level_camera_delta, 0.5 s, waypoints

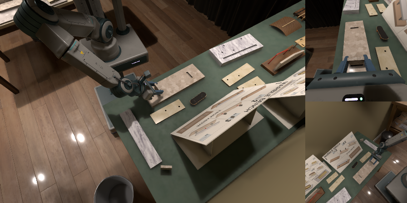R 5 727 485, 65 64 41, 53 0 -85, 45. Base. Camera 789, -3 87 49, 100 3 0

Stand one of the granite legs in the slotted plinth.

R499513500499500500490
